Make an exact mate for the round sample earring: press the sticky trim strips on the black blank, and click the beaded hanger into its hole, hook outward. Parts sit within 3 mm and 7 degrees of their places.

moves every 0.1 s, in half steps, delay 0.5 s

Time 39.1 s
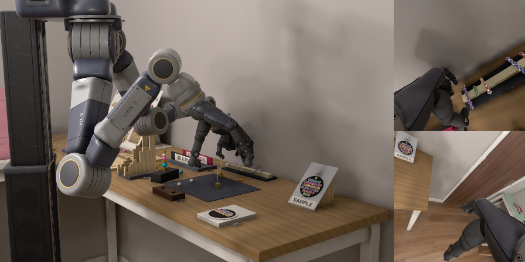C510 R513567537500600500599500510096t515488623i521606624m504606625r487607622l472604602e439574537 L532617764499600500422499437039t515490615i515416616m506457574r490459566l479461559e463570689

L502516494
L502520496
L500522496
L498518498
L498514498
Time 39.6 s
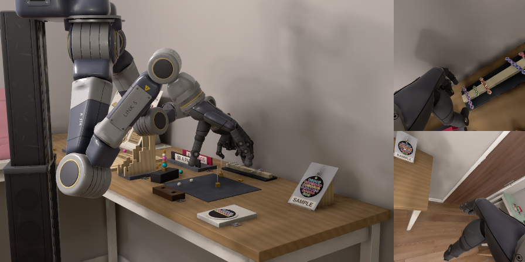C510 R513567537500600500599500510096t515488623i521606624m504606625r487607622l472604602e439574537 L532617764499600500422499437039t515490615i515416616m506457574r490459566l479461559e463570689

L498506500500498500500
hold
hold
Lt500497496
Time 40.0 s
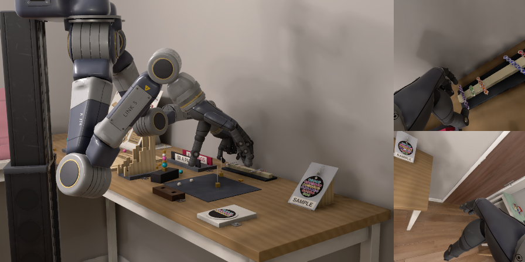C510 R513567537500600500599500510096t515488623i521606624m504606625r487607622l472604602e439574537 L533621763500600500423500436039t515490615i515416616m506457574r490459566l479461559e462570689

Lt500497499i500502500
Lt500495500i500506499m500500499r500500499l500500499
Lm500500497r500500497l500500497
Lt500495500i500507498
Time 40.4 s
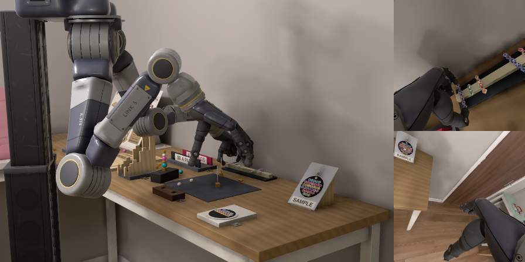C510 R513567537500600500599500510096t515488623i521606624m504606625r487607622l472604602e439574537 L533623763500600500423500436039t515490615i515416616m506457574r490459566l479461559e462570689

L498496498t500494499i501507498m500500497r500500497
L498486496500502500500m500500497r500500497l501499498
L500464490500504500500i501507499m500500497l501499498
L501446478500508500500m500500497r500500497l501499498
L502438452500516500500m500500497r500500497l500500498
L503440426500522500500m500500497l500500498
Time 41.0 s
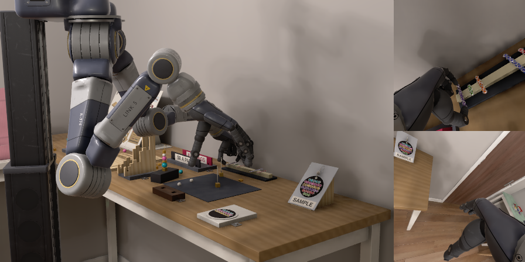C510 R513567537500600500599500510096t515488623i521606624m504606625r487607622l472604602e439574537 L533623763500600500423500436035t515488614i515418615m506457572r490459564l479461558e462570689

L503450410500528500500t501493499m500500497r499499497l500500498
L501464400500532500500
L498474396498534500500m500499498l500499498
L496482396498534500500
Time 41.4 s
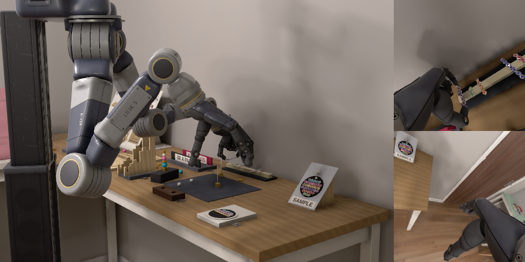C510 R513567537500600500599500510096t515488623i521606624m504606625r487607622l472604602e439574537 L534616761500600500421500438036t515488614i515418614m506457568r490459560l479460555e462571687

L494488396498534500500r500499499l500499499
L494490396498536500500
L492492396498536500500
L490496394500534500500
